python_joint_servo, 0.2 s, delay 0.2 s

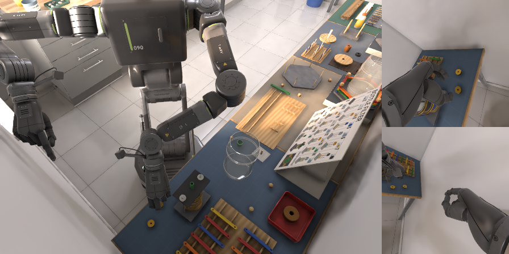R joints 125 80 -122 126 -114 50 -136, 439 -303 312, 17 4 -98, 96 21 17, 0, tips 32 78 95, 29 110 122, 6 40 64, -10 37 59, -22 37 54. L joints 75 11 -100 77 39 -67 85, 550 -15 95, 0 0 -100, -100 -4 0, 40, tips 15 -19 124, 24 -74 125, 6 -74 125, -10 -40 66, -22 -39 60. Torso joints 377. Base. Camera 865 92 893, -61 4 -79, 9 100 -2
right.servo_j([2.183, 1.396, -2.133, 2.202, -1.996, 0.879, -2.380])
right.gripper.move(0.000)
right.move_thumb(0.032, 0.078, 0.095)
right.move_index(0.029, 0.110, 0.122)
right.move_middle(0.006, 0.040, 0.064)
right.move_ring(-0.010, 0.037, 0.059)
right.move_little(-0.022, 0.037, 0.054)
left.servo_j([1.313, 0.183, -1.737, 1.352, 0.687, -1.177, 1.478])
left.gripper.move(0.040)
left.move_thumb(0.015, -0.019, 0.124)
left.move_index(0.024, -0.074, 0.125)
left.move_middle(0.006, -0.074, 0.125)
left.move_ring(-0.010, -0.040, 0.066)
left.move_little(-0.022, -0.039, 0.060)
torso.move(0.377)
base.move(0.000, 0.000, 0.000)

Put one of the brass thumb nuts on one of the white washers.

right.move_thumb(0.032, 0.078, 0.094)
right.move_index(0.029, 0.110, 0.121)
right.move_middle(0.005, 0.040, 0.065)
right.move_ring(-0.010, 0.038, 0.059)
right.move_little(-0.022, 0.038, 0.055)
left.servo_j([1.221, 0.149, -1.757, 1.247, 0.610, -1.099, 1.494])
left.move_thumb(0.015, -0.019, 0.125)
left.move_ring(-0.010, -0.040, 0.065)
left.move_little(-0.021, -0.039, 0.060)
